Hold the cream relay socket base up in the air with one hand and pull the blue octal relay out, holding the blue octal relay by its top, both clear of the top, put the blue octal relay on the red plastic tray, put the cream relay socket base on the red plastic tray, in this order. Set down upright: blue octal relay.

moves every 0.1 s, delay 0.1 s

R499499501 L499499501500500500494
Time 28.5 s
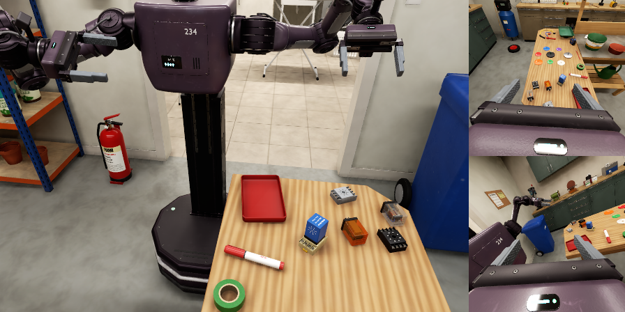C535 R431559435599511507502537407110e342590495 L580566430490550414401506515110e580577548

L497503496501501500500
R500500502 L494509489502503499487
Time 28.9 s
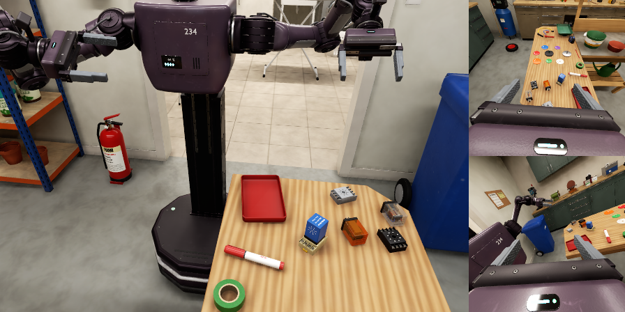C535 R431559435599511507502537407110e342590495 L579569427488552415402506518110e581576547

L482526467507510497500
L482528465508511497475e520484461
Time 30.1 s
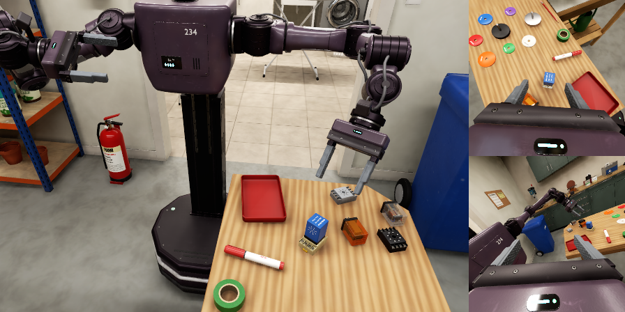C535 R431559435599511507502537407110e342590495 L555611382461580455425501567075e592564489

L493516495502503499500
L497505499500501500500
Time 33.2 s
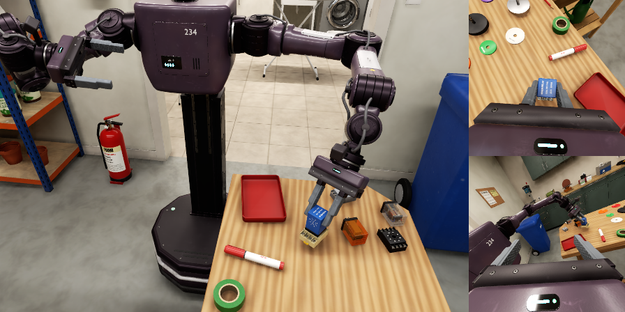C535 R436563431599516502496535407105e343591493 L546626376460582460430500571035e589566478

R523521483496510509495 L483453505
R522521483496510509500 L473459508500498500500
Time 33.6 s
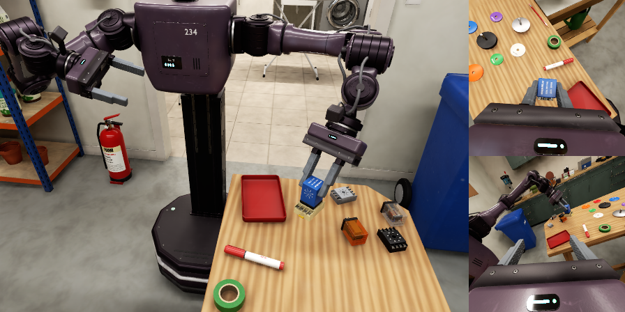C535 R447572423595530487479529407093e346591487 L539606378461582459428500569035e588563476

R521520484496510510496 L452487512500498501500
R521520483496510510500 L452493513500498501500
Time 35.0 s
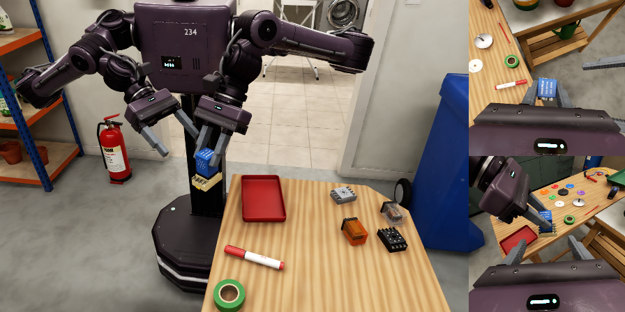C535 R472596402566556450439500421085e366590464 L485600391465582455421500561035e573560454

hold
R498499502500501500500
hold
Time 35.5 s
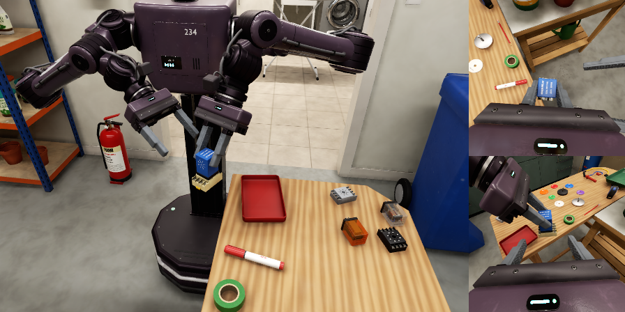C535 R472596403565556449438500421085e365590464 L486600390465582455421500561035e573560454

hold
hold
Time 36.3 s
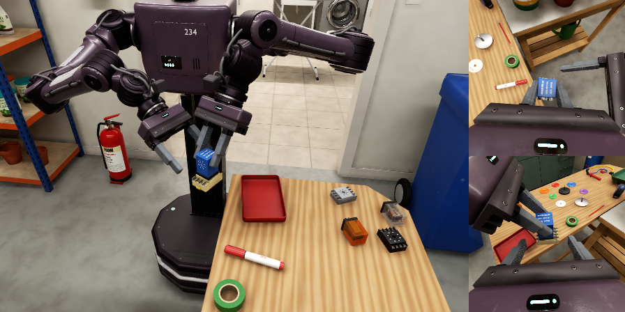C535 R481604395566557450439500421085e372592461 L486600390465582455421500561035e573560454

R516514488
R512510492
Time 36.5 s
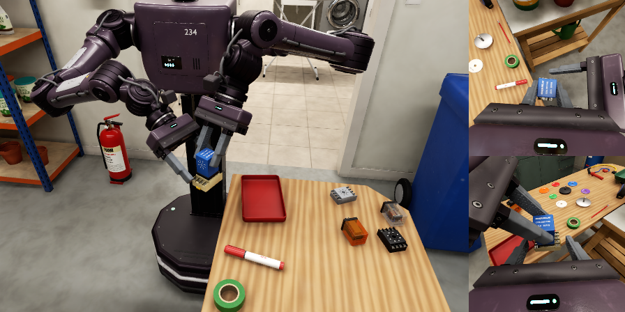C535 R486608392565557450439500421076e376593460 L486600390465582455421500561035e573560454

R506504497
hold
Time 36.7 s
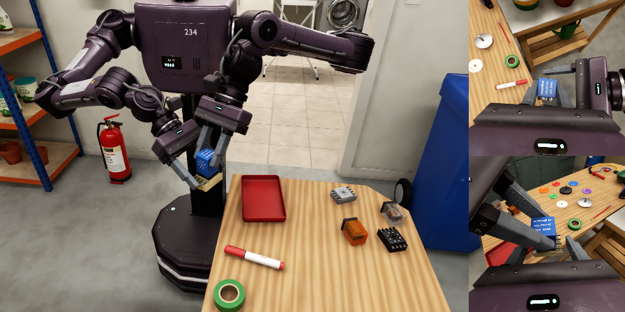C535 R488610390565556450439500421076e379594459 L486600390465582455421500561035e573560454

hold
R498499502500500500460
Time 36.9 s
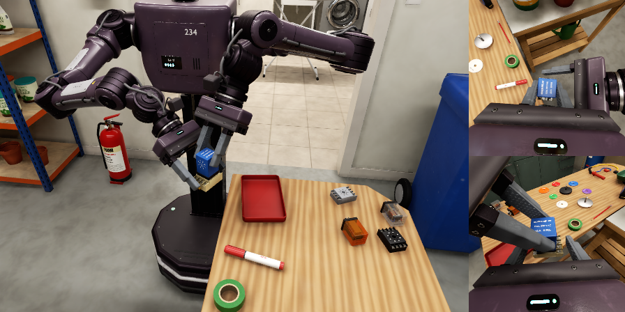C535 R488610390565556449439500421076e379594459 L486600390465582455421500561035e573560454

R499499501500500500460
R499499501500500500460
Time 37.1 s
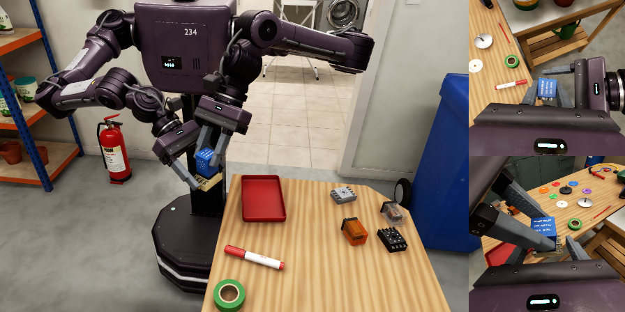C535 R488610390565556450439500421076e379594459 L486600391465582455421500561035e573560454

hold
hold
hold
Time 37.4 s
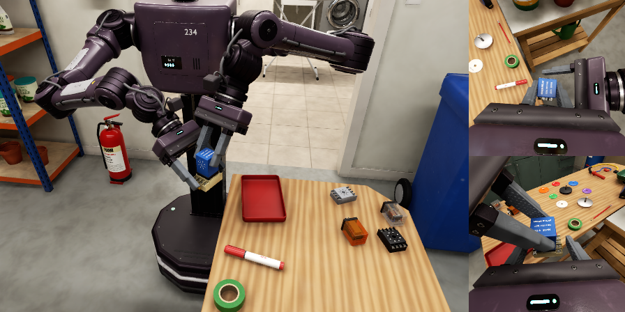C535 R488610390565556450439500421076e379594459 L486600390464582455421500561035e573560454

hold
R499499501500500500460
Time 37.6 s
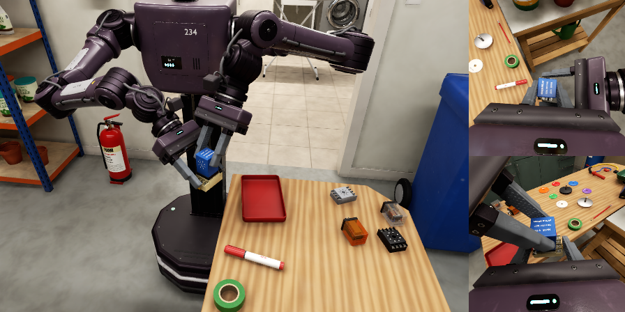C535 R488610390565556450439500421057e379594459 L486600391465582455421500561035e573560454

R500499501500500500490
R500499502500500500490
R499499502500500500490
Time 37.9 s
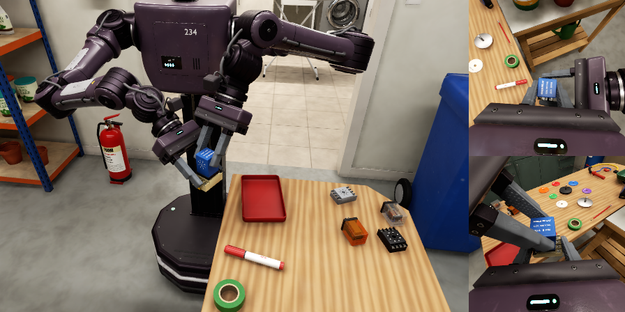C535 R488610390565557450439500421056e379594459 L486600390465582455421499561035e573560454

hold
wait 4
L499495502e499493500
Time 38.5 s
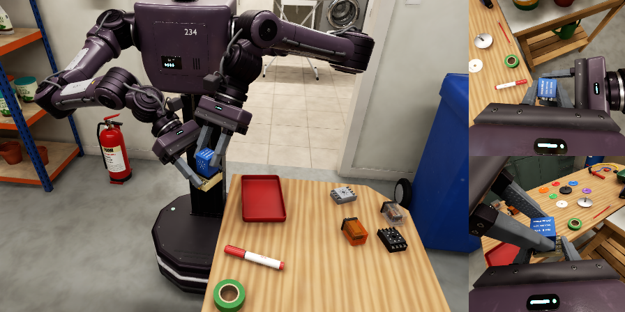C535 R488610390565557450439500421056e379594459 L486600391465582455421499561035e573560454

L499491502e499491500
L499489502e497490499
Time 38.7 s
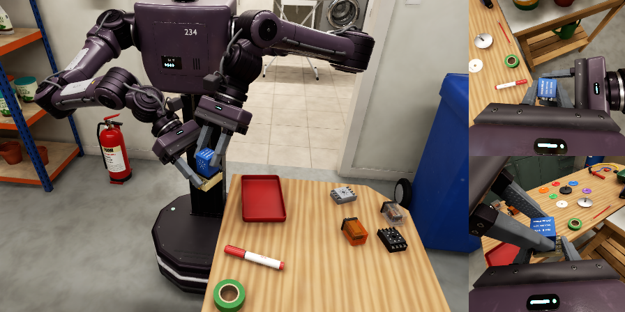C535 R488610390565556450439500421056e379594458 L486600391465582455421500561035e573559454

R499503501 L498488501e498492499
L498487501e499492500
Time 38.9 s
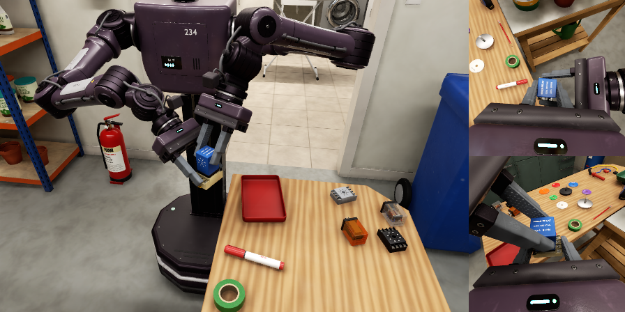C535 R488609390566556450439500421056e379594458 L486598391465582455421500561035e573557455

L498486501e498491500
L498484502499500501500e499490501
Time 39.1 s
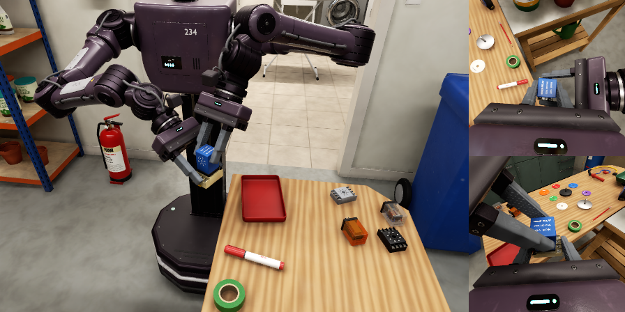C535 R488608390566555449439500421056e379594458 L486598391466582455421500561035e573556455

L498483502e499491501
L498482502
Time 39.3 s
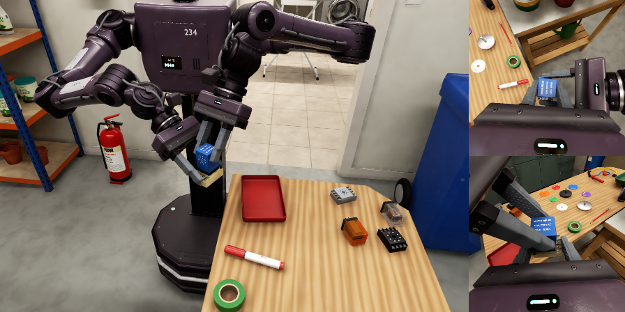C535 R488607390567554449439500421056e379594458 L486597391466583455421501561035e573554455

L498480501
L498476501
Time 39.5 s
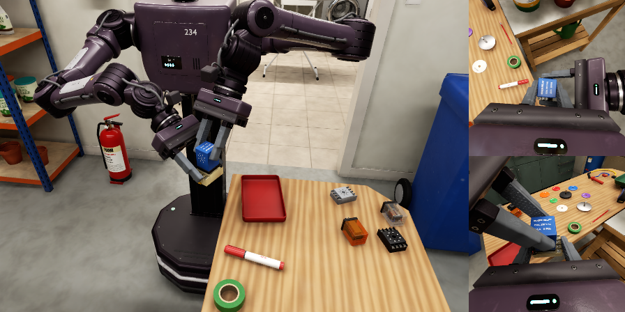C535 R489606390567554449439500421056e379594458 L486596391466583455421501561035e573553455

L498475502e498490501
L501491504e500494501
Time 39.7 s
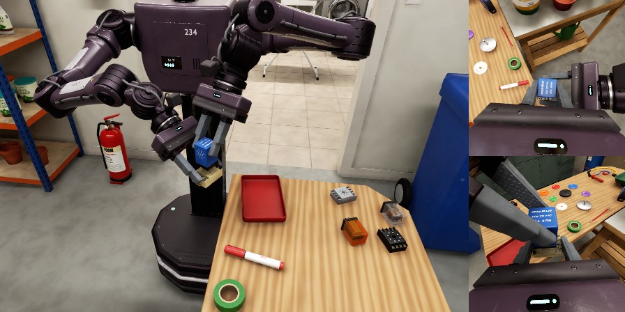C535 R488610390565557450439500421056e379594459 L485590390465581454421500561035e572551455

Le499499499
L500501501
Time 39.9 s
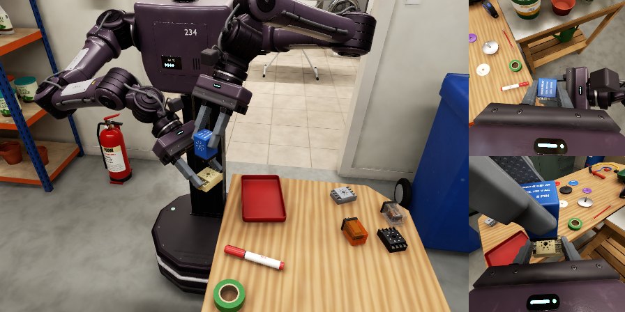C535 R488610390565557450439500421056e379594458 L485588391465581454421500561035e573550455

L500501501
hold
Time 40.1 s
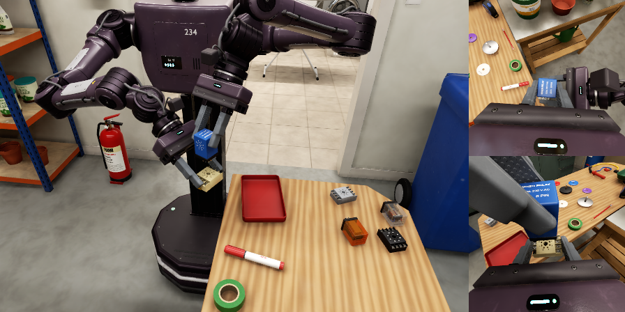C535 R488610390565557450439500421056e379594458 L485588391465582454421500561035e572550455

hold
hold
L499500502
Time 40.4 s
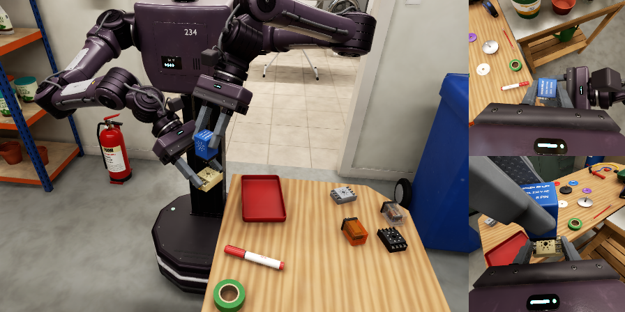C535 R488610390565557450439500421056e379594458 L486588391465582454421500561035e573550455

hold
hold
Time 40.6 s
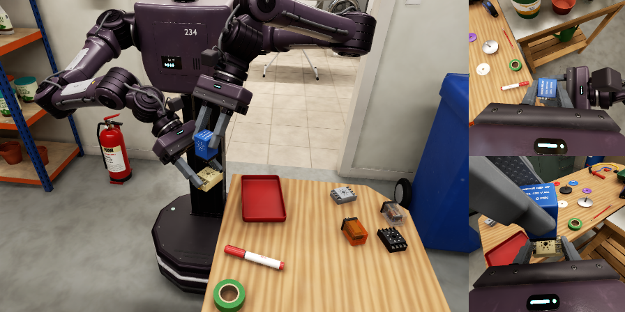C535 R488610390565557450439500421056e379594458 L486589391465582454421500561035e573550455

hold
L510497495500499500500e503495505
L521497490500498500500e507494510
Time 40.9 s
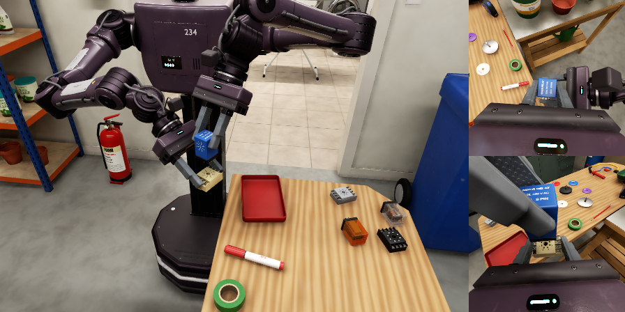C535 R488610390565557450439500421056e379594458 L486589391465582454421500561035e573550455

L530507494500494500500
L536521503500490500500
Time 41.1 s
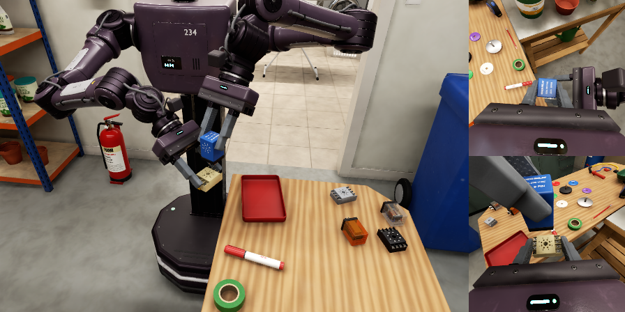C535 R488610390565557450439500421056e379594458 L490588388466582454420500560035e575548458

L535530512500488500500
L530534519500486500500
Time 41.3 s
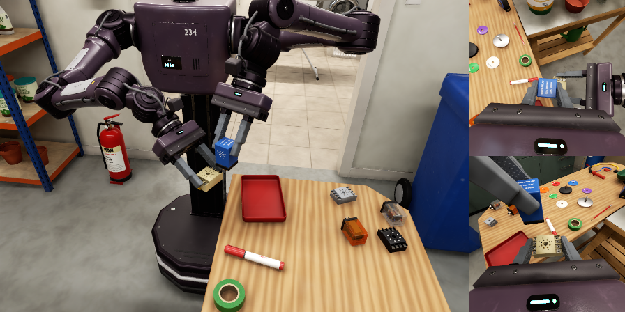C535 R488610390565557450439500421056e379594458 L498593388469582452416500554035e579551463

L527537522500486500500
L526538522500486499500
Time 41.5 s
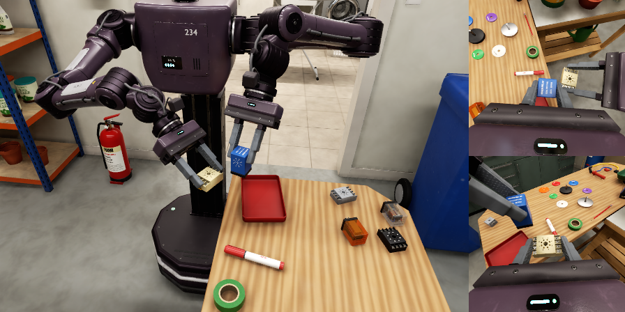C535 R488610390565557450439500421056e379594458 L506601392474582449410500544035e583555468

L524540520500486499500
L521542518500487500500
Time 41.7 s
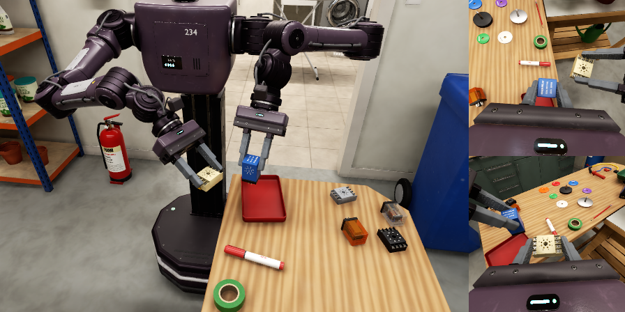C535 R488610390565557450439500421056e379594458 L512610397480582446406500534035e587559474

L515541513500489500500
L509538508500491500500
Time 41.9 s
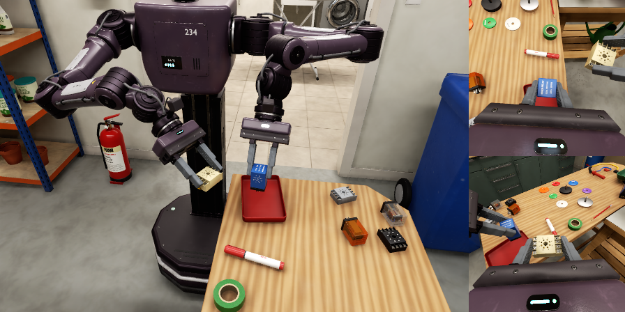C535 R488610390565557450439500421056e379594458 L517619400486582444403500524035e589562478

L504529504
L501520502
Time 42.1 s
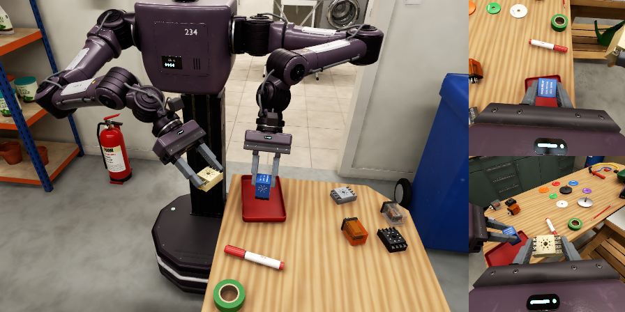C535 R488610390565557450439500421056e379594458 L519628402490582444402500517035e589564479

L499512502
L499507502
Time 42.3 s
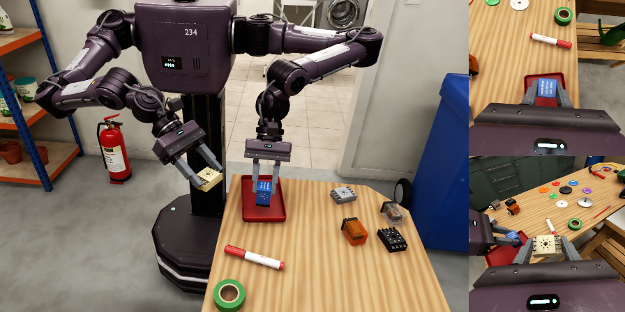C535 R488610390565557450439500421056e379594458 L520633402490582443401500517035e589565480

hold
hold
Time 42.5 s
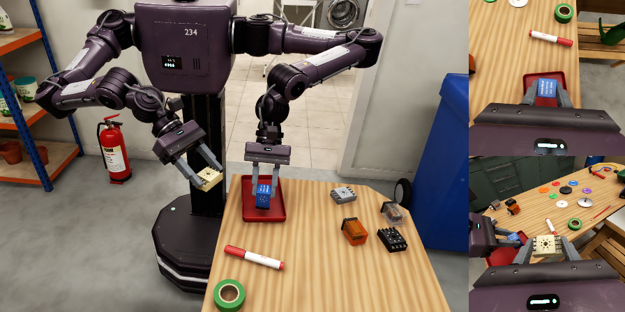C535 R488610390565557450439500421056e379594458 L519635402490582443401500517035e589565480

L499499501
hold
L499499501500499500525
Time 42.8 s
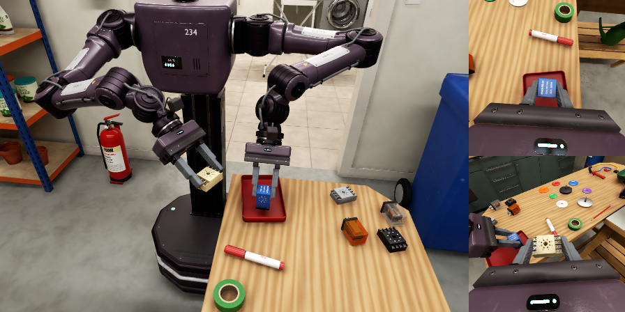C535 R488610390565557450439500421056e379594458 L520635402490582443401500517035e590565480

hold
hold
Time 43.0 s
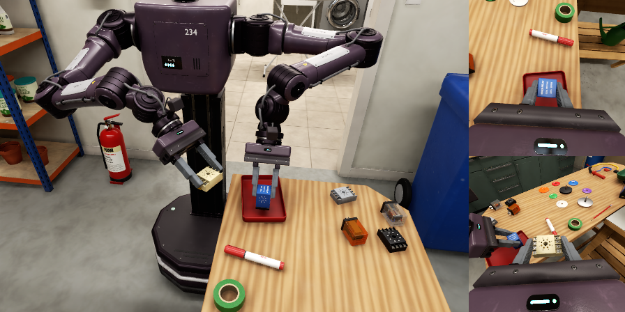C535 R488610390565557450439500421056e379594458 L520635402491582443401500516035e589565480

hold
hold
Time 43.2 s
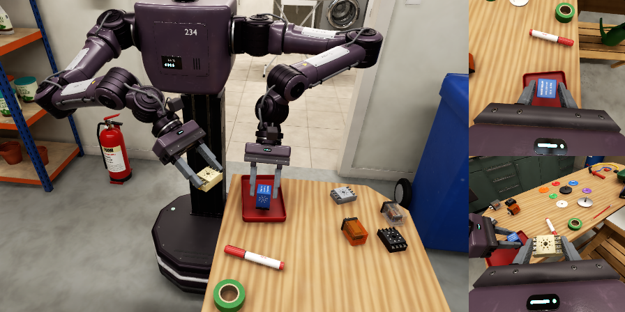C535 R488610390565557450439500421056e379594458 L519635402491582443401500516053e589565480

hold
L499498501
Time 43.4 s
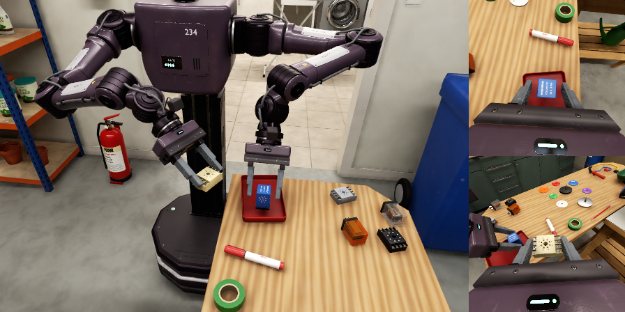C535 R488610390565557450439500421056e379594458 L519635402491582443401500516060e589565480

L500490504
L501481508
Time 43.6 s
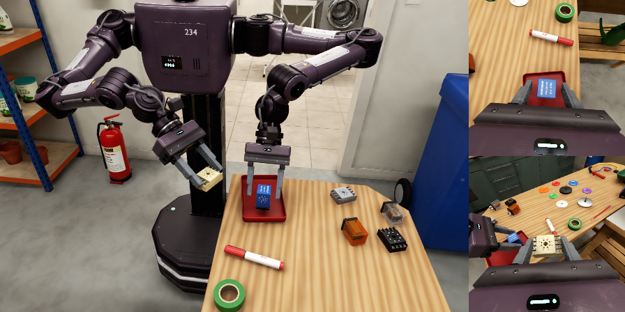C535 R488610390565557450439500421056e379594458 L519635402491582444401500516060e589565480

L503471512
L506463514500500500506
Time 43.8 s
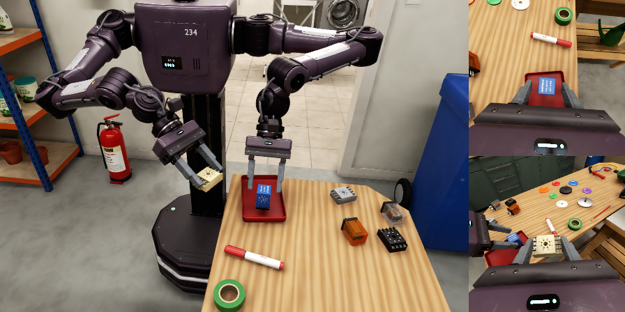C535 R488610390565557450439500421056e379594458 L520628405491582443401500516060e590564483

L515462514
L525463512500500499511
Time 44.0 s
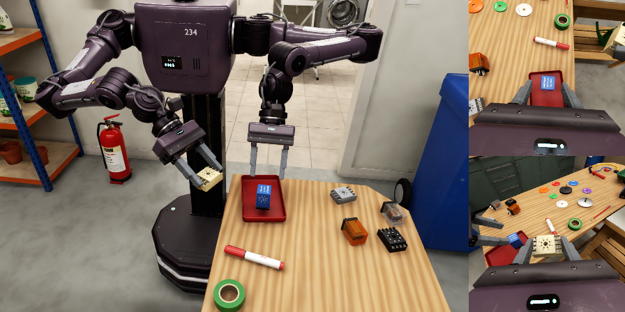C535 R488610390565557450439500421056e379594458 L522621407490582443401500516060e591564484

L533468508
L539474505500500500516
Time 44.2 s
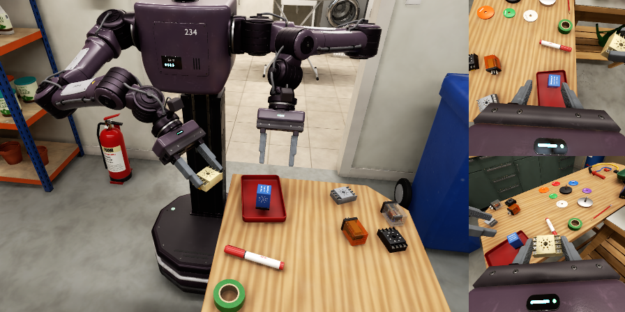C535 R488610390565557450439500421056e379594458 L529613409491582443401500516066e593563491

L541478504
L539480503500500500504e500509526
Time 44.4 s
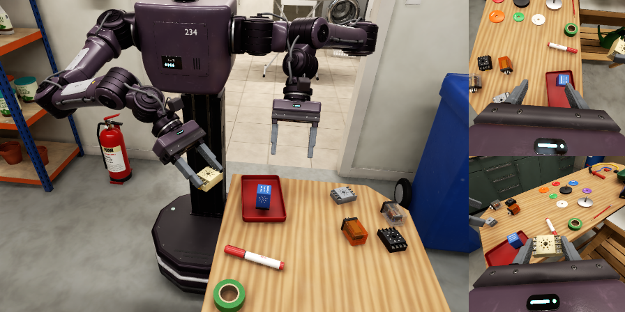C535 R488610390565557450439500421056e379594458 L538608410491582443401500516076e594565499

L532484503e500507517
L524488502
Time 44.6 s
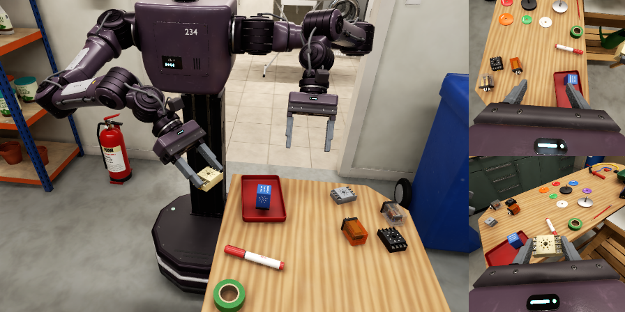C535 R488610390565557450439500421056e379594458 L548604411490582443401500516080e594567508

L513493502
hold
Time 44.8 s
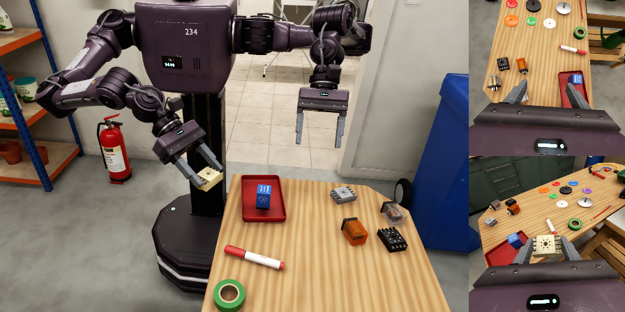C535 R488610390565557450439500421056e379594458 L551602411490582443401500516080e594567509

hold
hold
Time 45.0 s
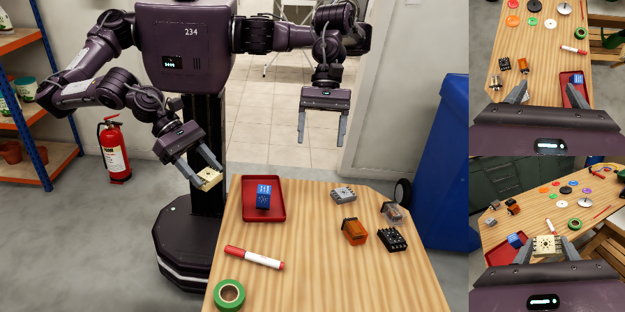C535 R488610390565557450439500421056e379594459 L551602411491582443401500516080e594568510

hold
R507497510500501500500
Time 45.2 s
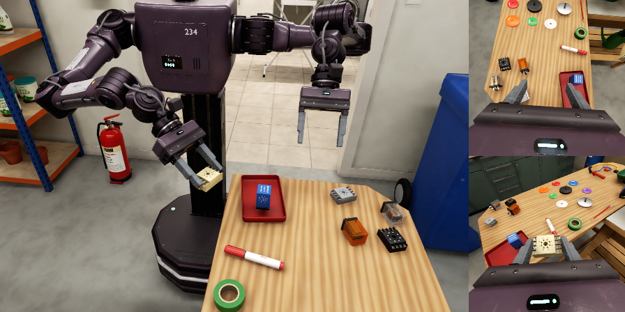C535 R488610390565557450439500421056e379594459 L551602411491582443401500516080e594568510

R517496519500503500500
R525495526499505500500
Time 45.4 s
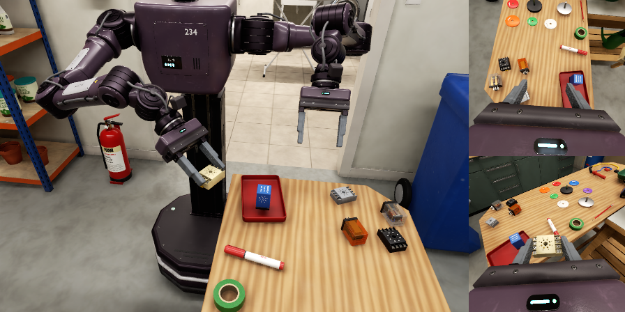C535 R491610393565557449438500421056e380594458 L551602411491582443401500516080e594568510

R530494530499506500500e524507494
R533494533500506500500
